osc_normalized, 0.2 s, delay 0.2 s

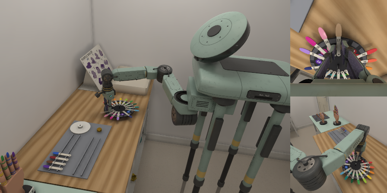R 690 -240 52, -3 -3 -100, 63 -78 0, 17. Base. Camera 358 928 853, 7 -86 -50, -99 -12 7

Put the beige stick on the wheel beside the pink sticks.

[0.015, 0.059, 0.106, 0.000, 0.000, -0.027, 0.72, 0.000, 0.000, 0.000]
